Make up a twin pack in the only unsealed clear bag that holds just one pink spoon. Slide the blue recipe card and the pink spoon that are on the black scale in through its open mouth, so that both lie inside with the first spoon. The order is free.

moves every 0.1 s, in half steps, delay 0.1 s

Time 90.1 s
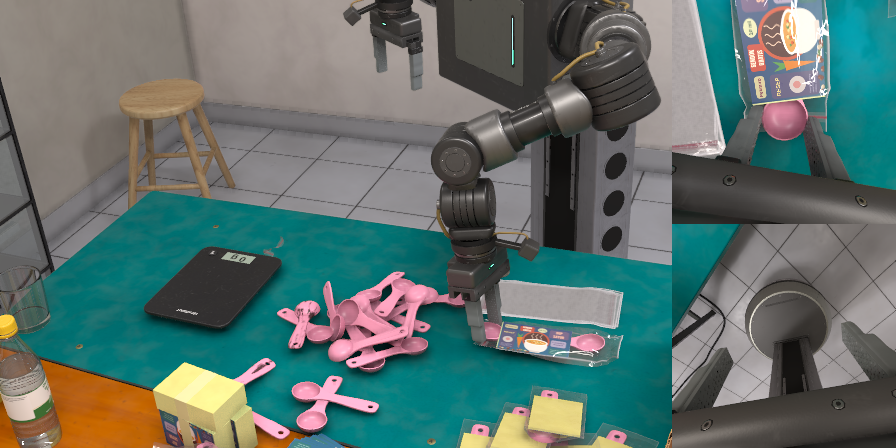C529 R519674704500600500450500586110e477590749 L543728571510598485442494419042e589632578

L498502502504500497500
hold
hold
hold
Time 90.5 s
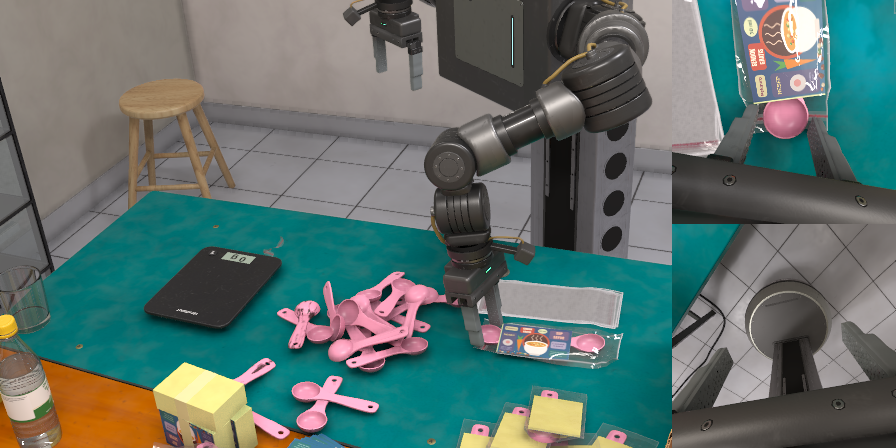C529 R519674704500600500450500586110e477590749 L543729571514598489441499419050e587632579

L500500500500498500500
L496502501500486500500
L492502503500472500500
L490502504500466500500
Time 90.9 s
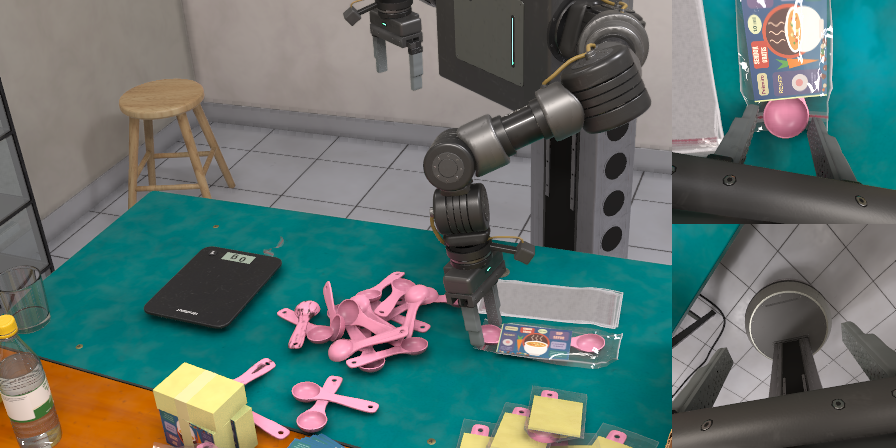C529 R519674704500600500450500586110e477590749 L542729571514598490447499415050e586633579

L490502504500466500500
L494502503500478500500
hold
hold
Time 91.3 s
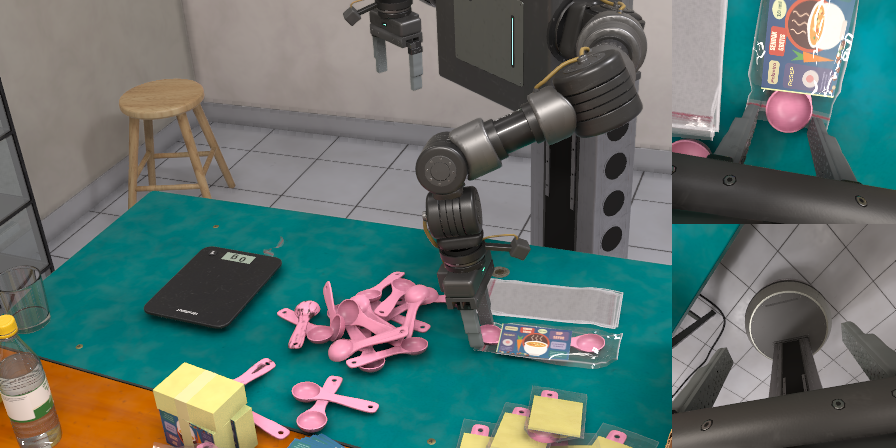C529 R519674704500600500450500586110e477590749 L541729572516598493464499407050e584634579

hold
L500498500500500500497
hold
hold
L500500500500500500497
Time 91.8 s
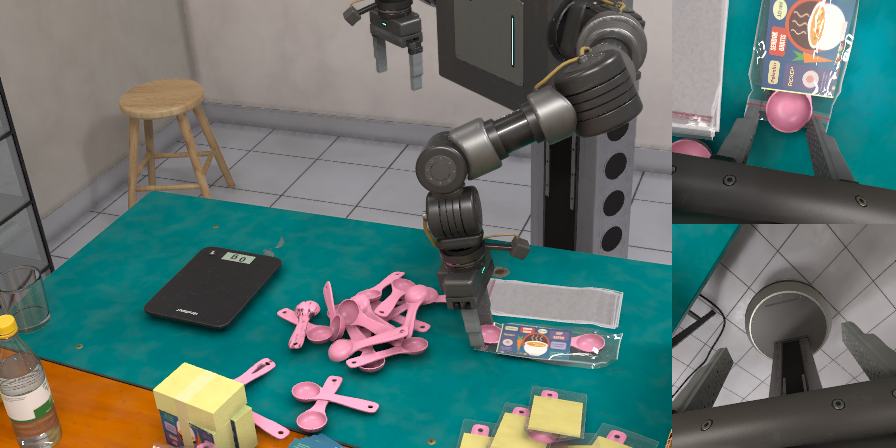C529 R519674704500600500450500586110e477590749 L541729572516598493464499407047e584634579

hold
L500500500500500500497
hold
L500500500500500500497
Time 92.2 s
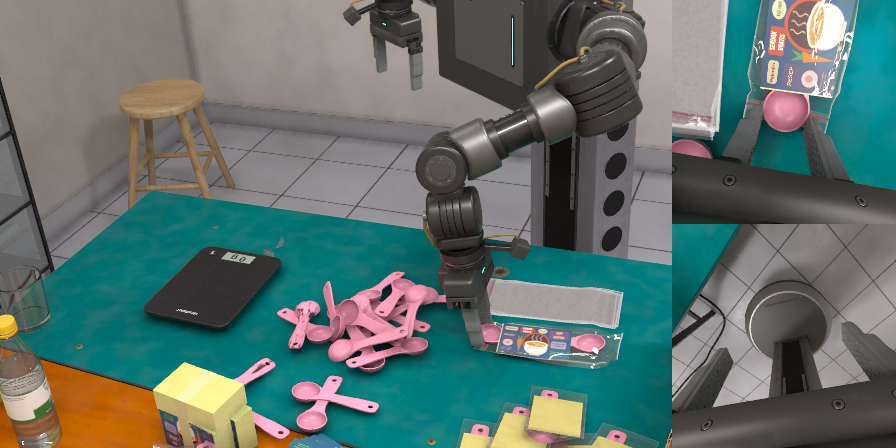C529 R519674704500600500450500586110e477590749 L541729571516598493464499407041e584634579

hold
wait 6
L498502502
hold
hold
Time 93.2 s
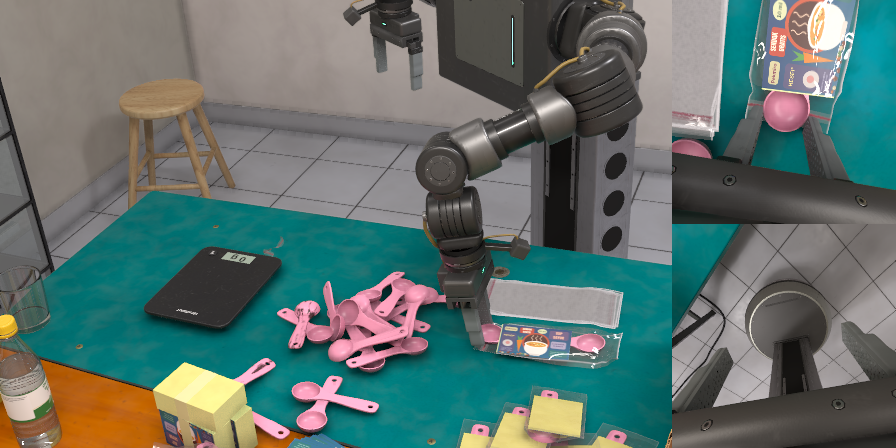C529 R519674704500600500450500586110e477590749 L541729571516598493464499407041e584634579

L500500500
hold
L504500499
L510496496
L515496495
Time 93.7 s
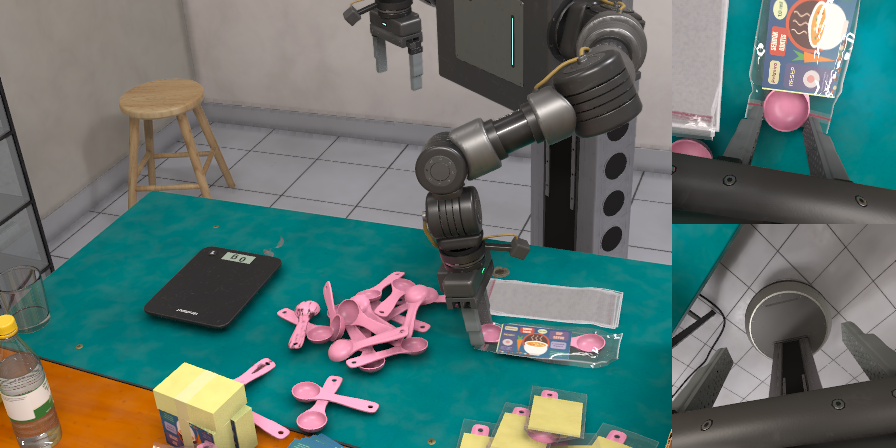C529 R519674704500600500450500586110e477590749 L541729572516598493464499407041e584634579

L517498493
L519500493e512492498
L519498493e514492498
L514498496
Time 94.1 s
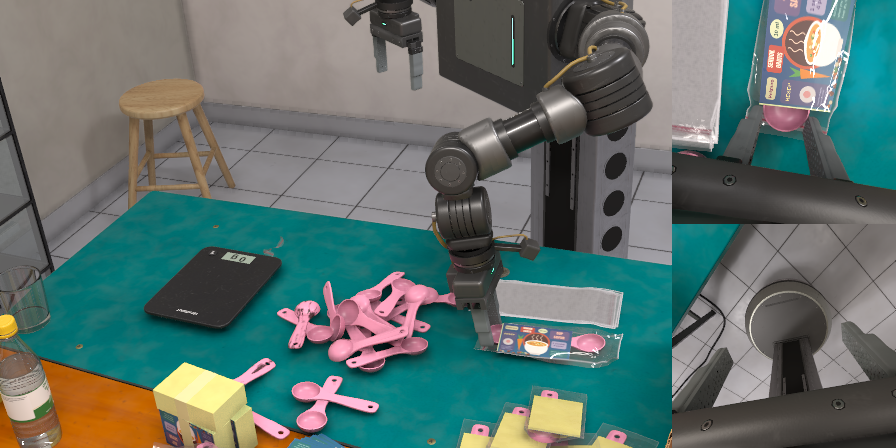C529 R519674704500600500450500586110e477590749 L545729570516598493464500407041e587633578

hold
L502500500
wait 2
L500500500500500500490
L502502500500500500507
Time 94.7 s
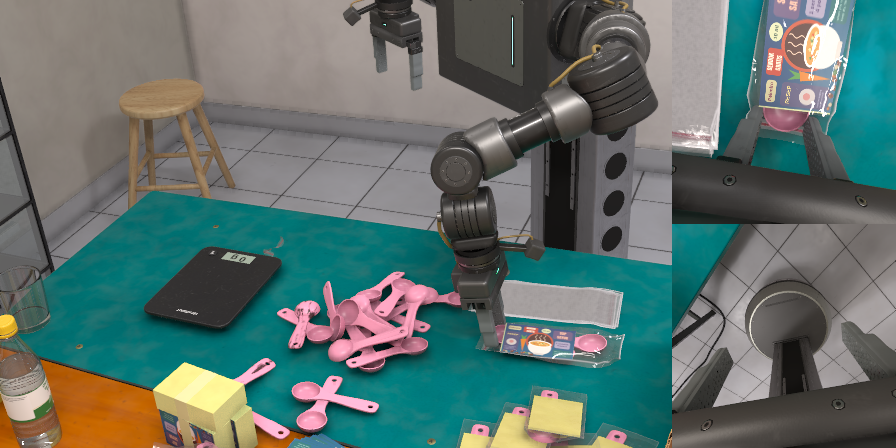C529 R519674704500600500450500586110e477590749 L546729570516598493464499407041e589633578

hold
hold
hold
L498496500500500500495
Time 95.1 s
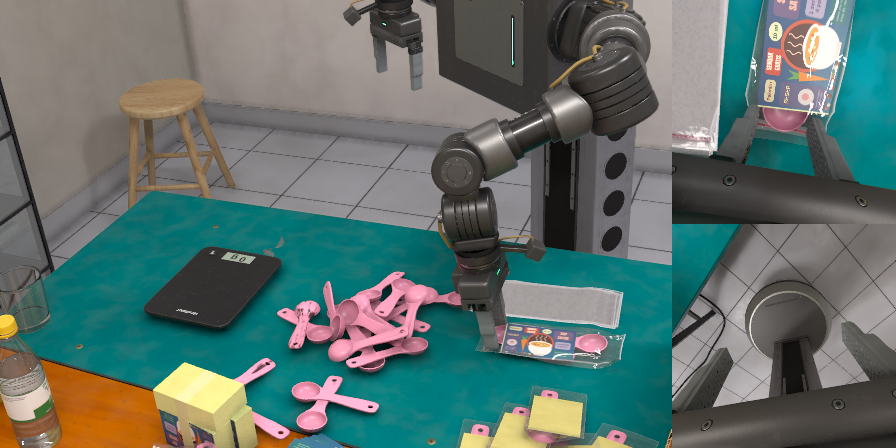C529 R519674704500600500450500586110e477590749 L546729570516598493464500407048e589633578

L488484504
L479470507500504498487
L479472509499522496500
L483482509499544494494
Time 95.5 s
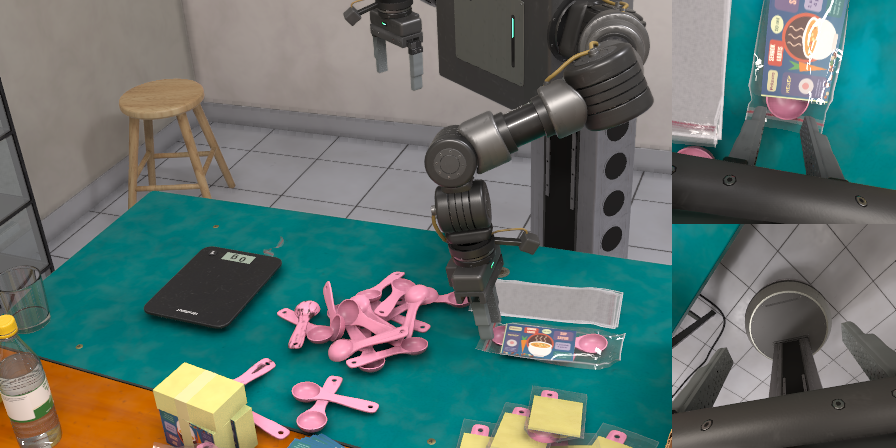C529 R519674704500600500450500586110e477590749 L544725570516598493461500408035e587632579

L493494507499562492500
L499500506498574490493
L503502504498580490500e495486505
L501502504498584490494
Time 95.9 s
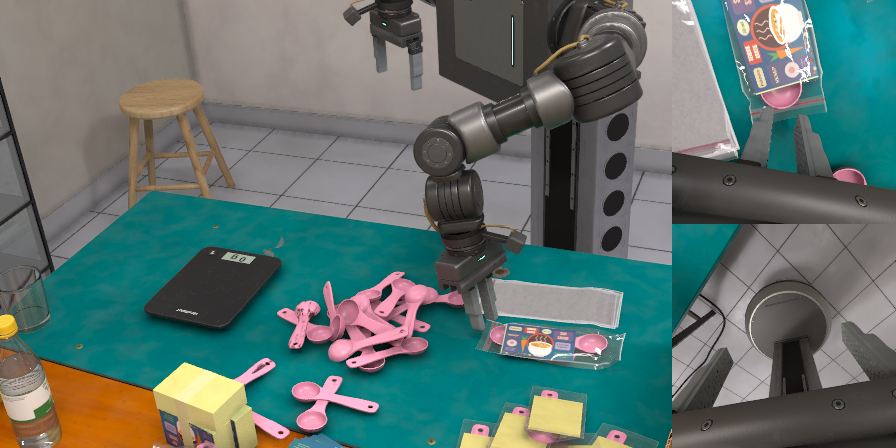C529 R519674704500600500450500586110e477590749 L542724572517597484425502434022e584629580

L501502504498582490500
L501502506498582490493
L501502506498580490500e508488501
L499502506498580490500
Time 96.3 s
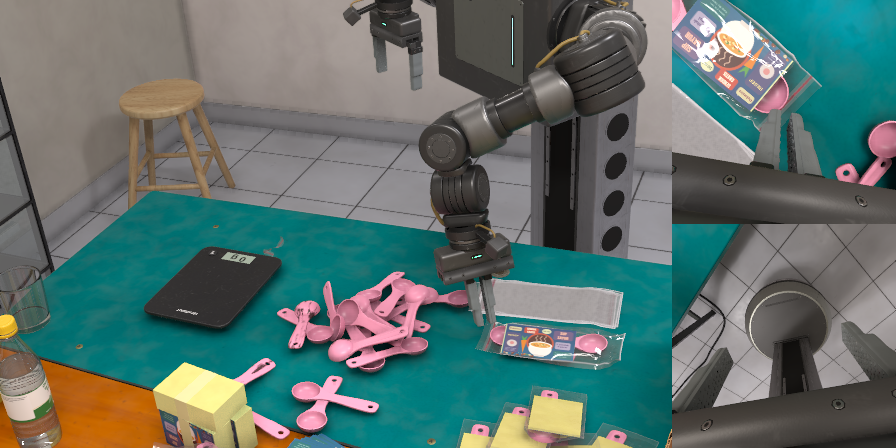C529 R519674704500600500450500586110e477590749 L543725573511596474401508487009e584627580

L499502506498582490500
L499504506498578490491e527516490
L501510504499564492500
L501516504499548494500
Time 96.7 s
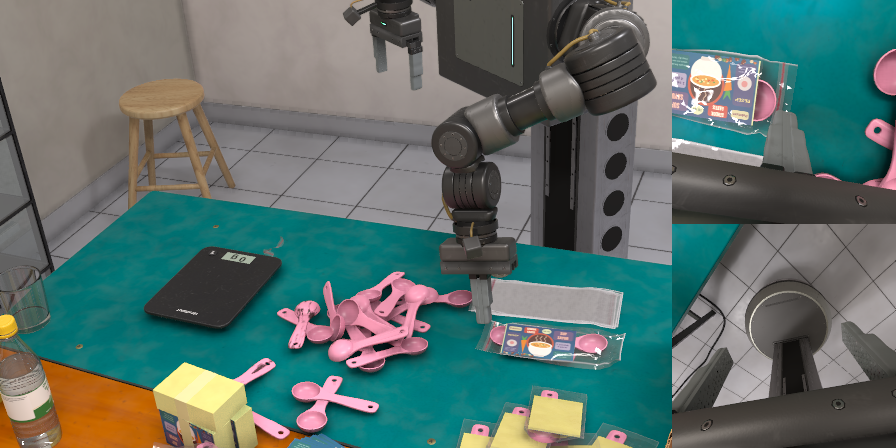C529 R519674704500600500450500586110e477590749 L542725574502595469410516542000e588626580

L500512502499528496500
hold
hold
hold
